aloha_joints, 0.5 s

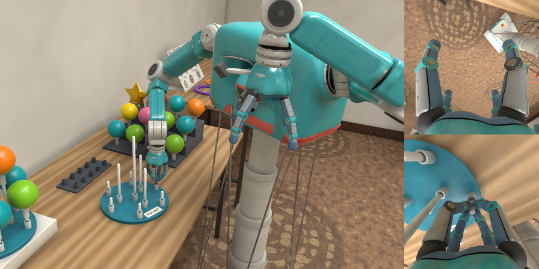R joints 16 54 -64 108 -140 67 109, 260 -303 807, 0 1 -100, -64 77 1, 4, tips 0 -10 123, 11 0 123, 0 7 122, -6 0 123. L joints 78 69 -43 98 -79 116 -41, 439 331 1324, 0 0 -100, 0 -100 0, 126, tips 0 73 123, 73 0 123, 0 -73 123, -73 0 123. Torso joints 628. Base. Camera 934 735 1602, -59 -68 -43, -78 62 7
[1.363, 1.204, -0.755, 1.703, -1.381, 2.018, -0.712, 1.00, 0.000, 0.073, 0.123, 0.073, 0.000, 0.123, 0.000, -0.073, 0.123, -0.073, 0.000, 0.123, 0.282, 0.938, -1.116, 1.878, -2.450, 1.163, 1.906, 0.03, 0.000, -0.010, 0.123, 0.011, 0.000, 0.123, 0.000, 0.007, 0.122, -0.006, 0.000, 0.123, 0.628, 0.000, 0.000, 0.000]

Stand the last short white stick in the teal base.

[1.363, 1.205, -0.754, 1.703, -1.381, 2.018, -0.713, 1.00, 0.000, 0.073, 0.123, 0.073, 0.000, 0.123, 0.000, -0.073, 0.123, -0.073, 0.000, 0.123, 0.279, 0.927, -1.118, 1.860, -2.455, 1.155, 1.902, 0.00, 0.000, -0.004, 0.119, 0.002, -0.002, 0.118, 0.001, 0.001, 0.119, 0.002, -0.002, 0.119, 0.628, 0.000, 0.000, 0.000]
